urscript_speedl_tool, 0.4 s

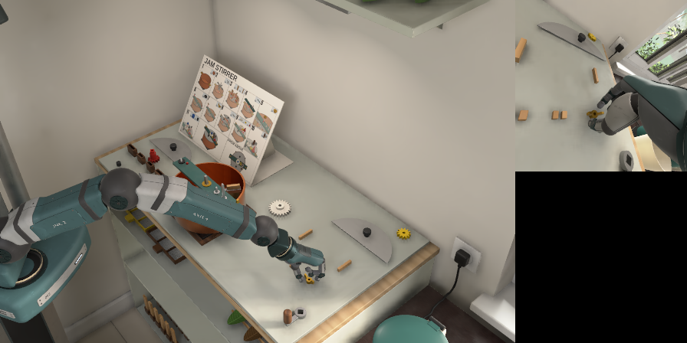R 95 1237 1034, 3 100 0, 100 -3 3, 15, tips 15 26 124, 15 68 125, 6 43 74. Base. Camera 1270, -2 64 77, 100 4 0

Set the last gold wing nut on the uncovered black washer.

speedl(in_tool([0.000, -0.002, 0.012, 0.00, 0.00, 0.00]), a=5)
rq_move(230)
set_thumb([0.001, 0.011, -0.001])
set_index([0.001, -0.010, 0.001])
set_middle([0.000, 0.000, 0.000])
set_base([0.000, 0.000, 0.000])
